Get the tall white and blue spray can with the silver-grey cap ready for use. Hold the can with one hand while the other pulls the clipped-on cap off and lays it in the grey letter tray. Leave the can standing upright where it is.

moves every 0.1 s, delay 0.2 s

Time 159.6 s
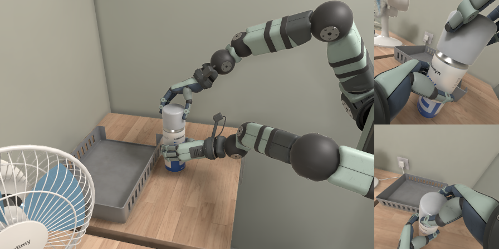C532 R491605439472581448412500547061t514504605i517577605m503577605r489574602e585540428 L491634440444533576581501559061t515501605i518428605m504426605r490427602e561588362

R500482499 L500505499
R500480499 L500504499e498506497
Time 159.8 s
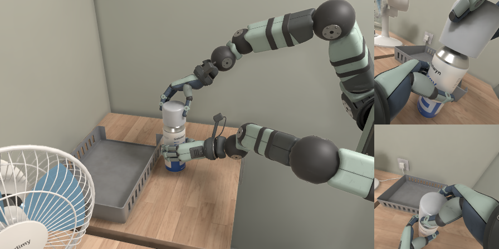C532 R491602439472581448412500547061t514504605i517577605m503578605r489574602e585539428 L491634440444533576581501559061t515501605i518428605m504426605r490427602e561589362

R500482500 L500503499e498505497
R500486500 L500502498
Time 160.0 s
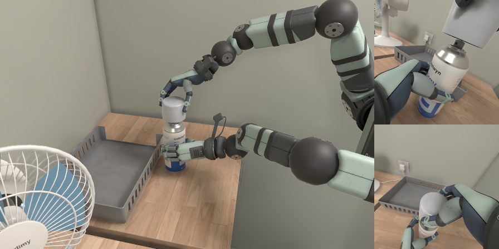C532 R491599439472581448412500547061t513504605i517577605m503578605r489574602e587538428 L491634440444533576581501559061t515501605i518428605m504426605r489427602e560590361

Lt497460497r501508499
R501498499
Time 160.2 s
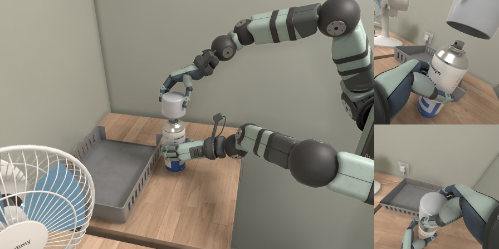C532 R491596439472581448412500547061t513504605i517577605m503578605r489574602e588537429 L491634440444533576581501559061t515501605i518428605m504426605r489427602e560590361

hold
hold
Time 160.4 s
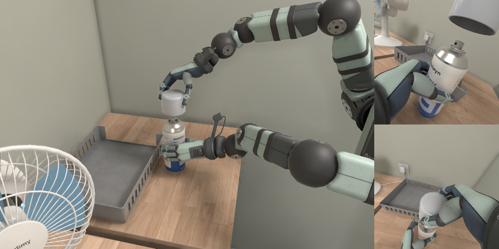C532 R491596439472581448412500547061t513504605i517577605m503578605r489574602e588537429 L491634440444533576581501559062t514501605i518428605m504426605r490427602e560590361

hold
R500500498
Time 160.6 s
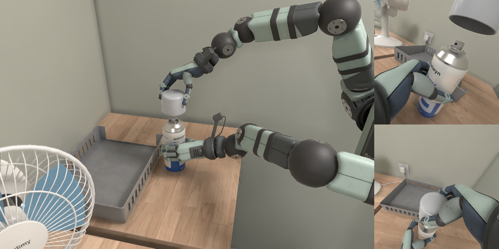C532 R491596439472581448412500547061t513504605i517577605m503578605r489574602e588537429 L491634440444533576581501559062t513501605i518428605m504426605r490427602e560590361

hold
R500500498t500544489r502493500
hold
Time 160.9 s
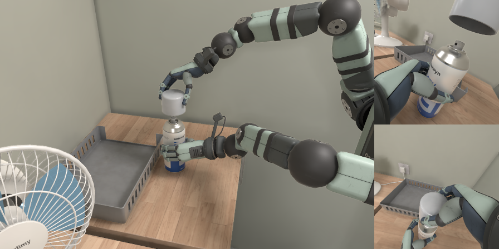C532 R491596439472581448412500547061t513504605i517577605m503578605r489574602e588537429 L491634440444533576581501559062t513501605i518428605m504426605r490427602e560590361

hold
hold
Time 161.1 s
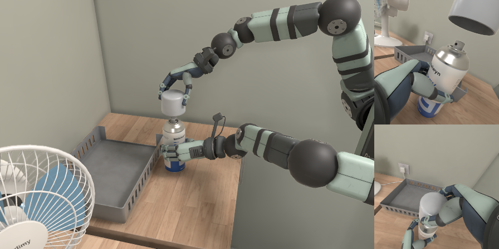C532 R491596439472581448412500547061t513504605i518576605m503578605r490574602e588537429 L491634440444533576581501559062t513501605i518428605m504426605r490427602e560590361

R494497494500502500500 L501501499t498480501i499513499m500508499r500504500
R485494489500504500500 L501499499t501500500i500501500m500501500r500501500
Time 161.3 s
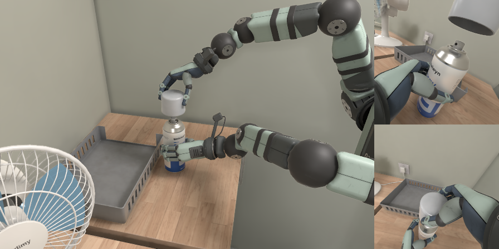C532 R491596439472581448412500547061t513504605i518576605m503578605r490574602e588537429 L491634440444533576581501559062t513501605i518428605m504426605r490427602e560590361

R477493484500505500500 Lt500501500i500499500m500499500r500499500
R473493481500505500500 L501499499
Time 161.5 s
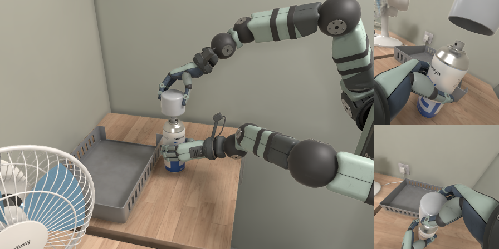C532 R489595438471581448412500548061t512504605i518576605m503578605r490575602e587538428 L491633440444533576581501559062t513502605i518428605m504426605r490426602e560590360

R471496479500506500500 Lt500499501i500499500m500499500r500498500
R470500479500507500500 Li500499500m500499500
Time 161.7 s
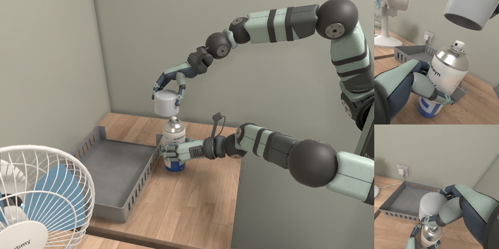C532 R483594435470581449414500551061t512504605i518576605m503578605r490575602e584540426 L491634440445534576581500559067t513505605i518426605m504425605r490426602e560590360

R470505479500508501500 L503498497t501502500i500495500m500495500r500494500
R471510480500508501500e479522497 L505496492t501503499i500487500m500486500r500490500
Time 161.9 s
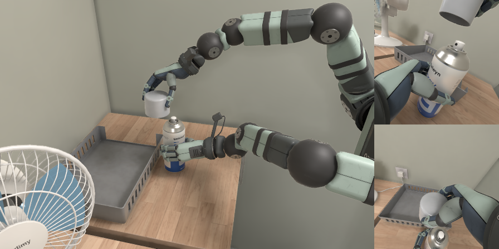C532 R476593431468581451417500555061t512504605i518576605m503578605r490575602e581544425 L491634440445534576581500559068t513506605i518425605m504424605r490425602e560590360

R474515481500508501500 L510493483t500504498i499485498m500484499r500487500
R476518483500508500500 L514491474t500504499i499491499m500490500
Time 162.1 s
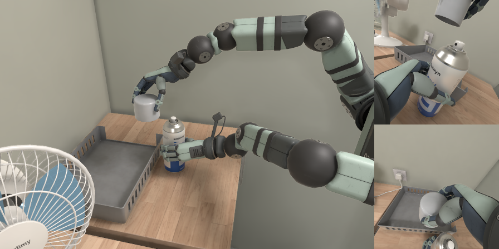C532 R470595427465581453420500560061t512504605i518576605m503578605r490575602e577548424 L491633440445534576581500559072t513507604i518423605m504422605r490422602e560589359

R478523483500508500500 L518490463t499502499m500498500
R480527485500509501500 L519491453
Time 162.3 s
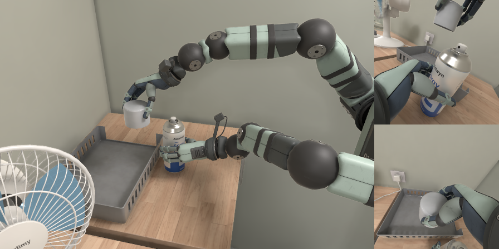C532 R464599423462581455424500564061t512504605i518576605m503578605r490575602e573553423 L493632436445534576581500559081t513509604i518412605m504410605r490413602e558586354

R484530487500508501500 L517493448
R486531488500508500500 L515495447
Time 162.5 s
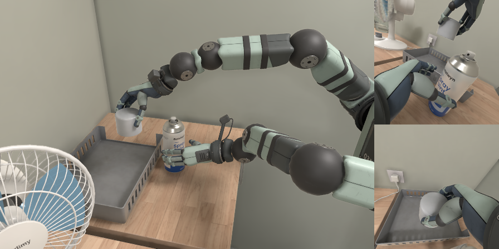C532 R459604420460581457428501569061t512504605i518576605m503578605r490575602e569559421 L497630427445534576581500559081t513511603i517411604m504409605r489411602e557583344

R489533491500508500500 L512497446
R491535492500507500500 L510499447
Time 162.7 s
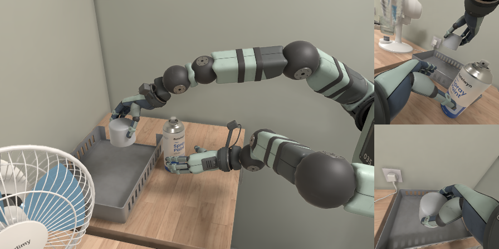C532 R455610418457581460432500573061t512504605i518576605m503578605r490575602e565565420 L500629416445534576581500559081t513511603i517411604m504410605r490410602e557581334

R493535494500506501500 L509500451
R494535496500506501500 L508500456
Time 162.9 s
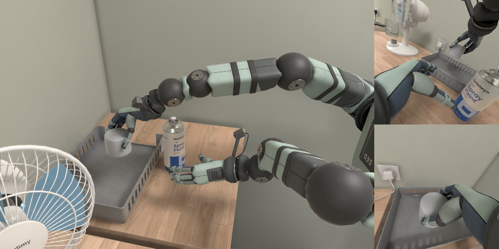C532 R452618416455581462436500577061t512504605i518576605m503578605r490575602e563572419 L502629405445534576581500559081t513510603i517411604m504410605r490410602e558577324

R496536497500506500500 L506500464
R497536498500505500500 L504500473
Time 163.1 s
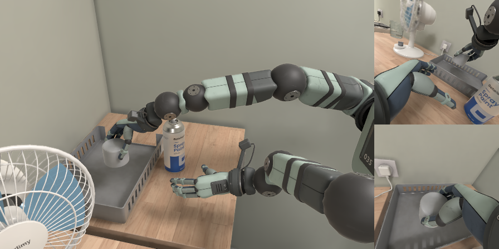C532 R450627414453581465440500580061t512504605i518576605m503578605r490575602e561579418 L503629392445534576581500559081t513510603i517411604m504410605r490410602e561574316

R499534499 L502500485
R500530501
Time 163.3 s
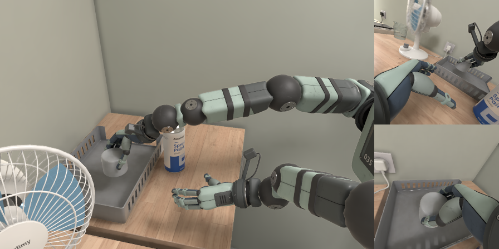C532 R449633414452581466443500582061t512504605i518576605m503578605r490575602e559586418 L504629387445534576581500559081t513510603i517411604m504410605r490410602e564571311

R501523501
R502517501
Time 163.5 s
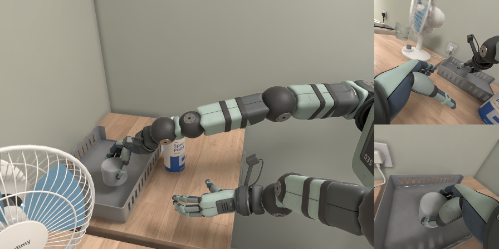C532 R448640413451581467444500583061t512504605i518576605m503578605r490575602e558592419 L504629384445534576581500559081t513510603i517411604m504410605r490410602e564570310

R503511501
R504507501t502543489r500493500
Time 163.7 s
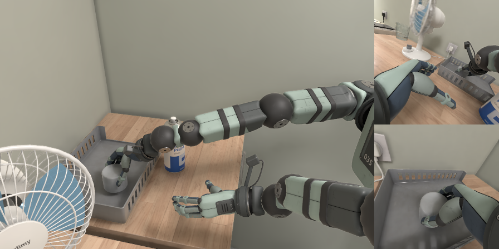C532 R448645413451581467444500583061t512504605i518576605m503578605r490575602e558596419 L504629384445534576581500559081t513510603i517411604m504410605r490410602e564570310

R504503501
hold
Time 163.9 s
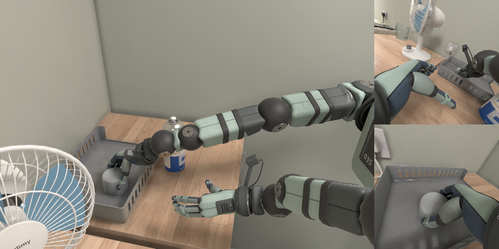C532 R448647413451581467444500583061t512504605i518576605m503578605r490575602e557597419 L504629384445534576581500559081t513510603i517411604m504410605r490410602e564570310

hold
hold
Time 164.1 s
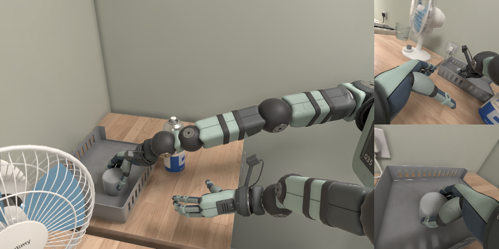C532 R448647413451581467444499583061t512504605i518576605m503578605r489574602e557597419 L504629384445534576581500559081t513510603i517411604m504410605r490410602e564570310

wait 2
L501500503
hold
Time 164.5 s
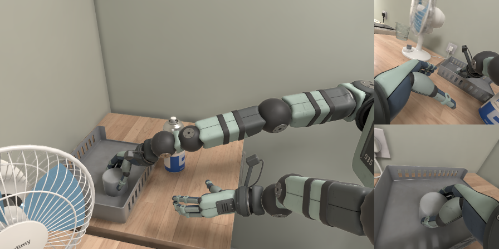C532 R448647413451581467444499583061t512504605i518576605m503578605r489574602e557598419 L504629384445534576581500559081t513510603i517411604m504410605r490410602e564570310

hold
hold
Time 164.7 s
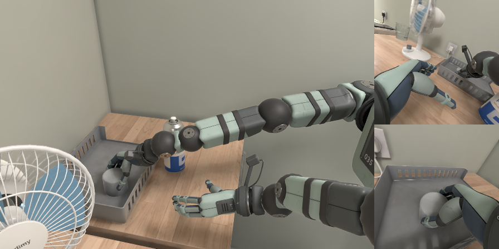C532 R448647413451581467444499583061t512504605i518576605m503578605r489574602e557598419 L504629385445534576581500559081t513510603i517411604m504410605r490410602e564570311

hold
R503501501t501528497i499485500m500491500r501496500
R503499501t500505500i500497500m500498500r500499500
Rt500499500i500501500m500501500r500501500
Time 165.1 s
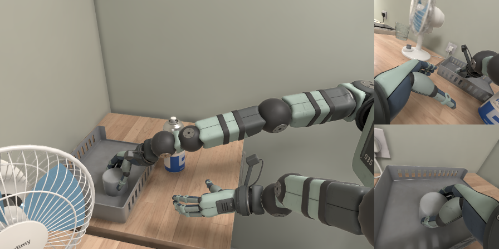C532 R448647413451581467444499583061t513503605i518577605m503578605r489575602e557598420 L504629385445534576581500559081t513510603i517411604m504410605r490410602e564570311

hold
Rt500501500i500501500m500501500r500501500
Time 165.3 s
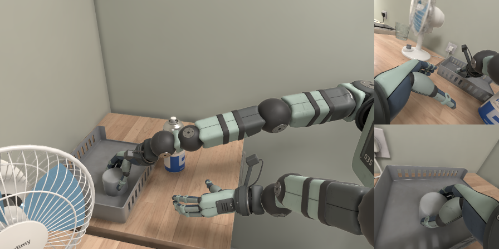C532 R448647413451581467444500583064t513501604i518577605m503578605r489575602e557597420 L504629385445534576581500559081t513510603i517411604m504410605r490410602e564570311

R504498501t500501500i500501500m500501500r500502500
R504494501t500497500i500504500m500505500r500504500
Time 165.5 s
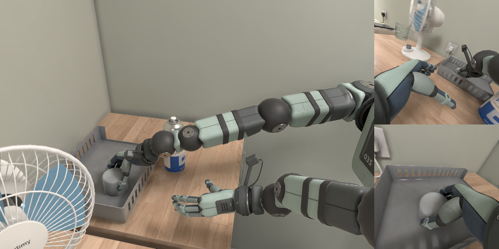C532 R448647413451581467444500583065t513500604i518578605m503579605r489576602e557597420 L504629385445534576581500559081t513510603i517411604m504410605r490410602e564570311

R503487501t500491500i500507500m500507500r500508500
R504474501t500489499i500509499m500509500r500510500
